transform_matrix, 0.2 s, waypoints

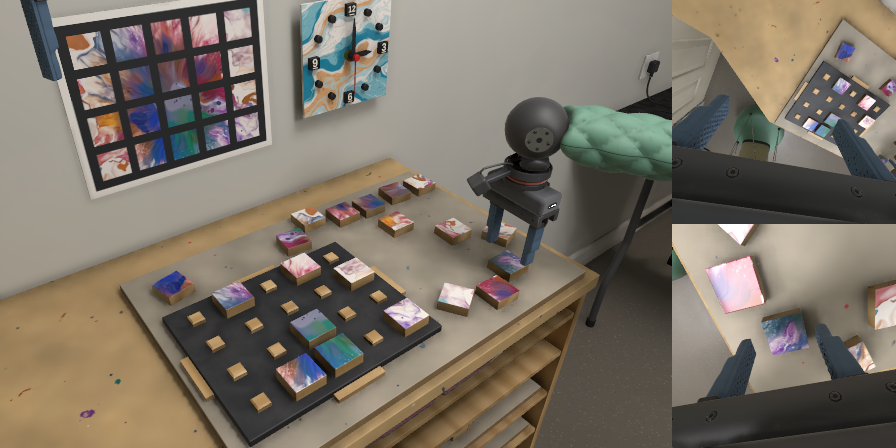R 525 -621 70, 0 1 -100, 93 -36 0, 64. L 872 -68 432, 0 0 -100, 0 -100 0, 110. Camera 334 146 611, 48 -68 -56, -81 -58 1
right matrix: 0.365 0.931 -0.001 0.525 0.931 -0.364 0.011 -0.621 0.009 -0.005 -1.000 0.070; gripper: 0.064
left matrix: 1.000 0.000 -0.001 0.872 0.000 -1.000 0.002 -0.068 -0.001 -0.002 -1.000 0.432; gripper: 0.110

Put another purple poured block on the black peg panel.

right matrix: 0.331 0.943 -0.003 0.522 0.943 -0.331 0.000 -0.629 -0.001 -0.003 -1.000 0.064
left matrix: 1.000 0.000 -0.001 0.872 0.000 -1.000 0.001 -0.068 -0.001 -0.001 -1.000 0.431
